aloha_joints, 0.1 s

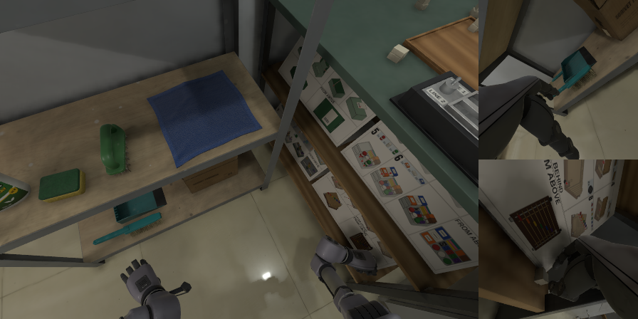R joints -10 8 41 -44 -83 113, 70 -501 151, -63 -25 -74, -5 -93 37, 12, tips 15 28 124, 22 65 125, 5 44 74, -11 40 66, -27 37 60. L joints -34 4 123 146 57 -149, 276 281 303, -1 34 -94, -92 -37 -12, 96, tips 15 12 123, 26 -105 124, 5 -106 125, -16 -106 122, -40 -102 103. Torso joints 32. Base. Head -17 64. Camera 220 -18 1125, 43 -13 -90, -29 -96 0
[-0.601, 0.078, 2.150, 2.547, 0.998, -2.601, 1.00, 0.015, 0.012, 0.123, 0.026, -0.105, 0.124, 0.005, -0.106, 0.125, -0.016, -0.106, 0.122, -0.040, -0.102, 0.103, -0.167, 0.146, 0.711, -0.766, -1.452, 1.971, 0.12, 0.015, 0.028, 0.124, 0.022, 0.065, 0.125, 0.005, 0.044, 0.074, -0.011, 0.040, 0.066, -0.027, 0.037, 0.060, 0.032, 0.000, 0.000, 0.000, -0.292, 1.109]

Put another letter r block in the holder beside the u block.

[-0.601, 0.078, 2.150, 2.547, 0.998, -2.601, 1.00, 0.015, 0.012, 0.123, 0.026, -0.105, 0.124, 0.005, -0.106, 0.125, -0.016, -0.106, 0.122, -0.040, -0.102, 0.103, -0.162, 0.149, 0.696, -0.754, -1.433, 1.961, 0.12, 0.015, 0.028, 0.124, 0.022, 0.065, 0.125, 0.005, 0.044, 0.074, -0.011, 0.040, 0.067, -0.027, 0.037, 0.060, 0.032, 0.000, 0.000, 0.000, -0.293, 1.109]
